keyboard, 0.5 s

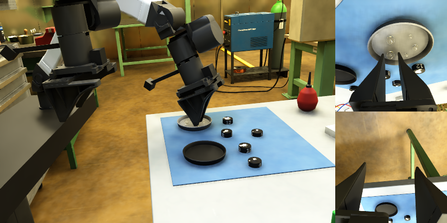R -213 199 566, 6 100 -1, 13 0 99, 75. L 50 291 680, 36 91 -19, 45 1 89, 21. Camera 312, -3 36 93, 100 7 0

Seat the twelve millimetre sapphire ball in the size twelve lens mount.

L> f3 s1 x3
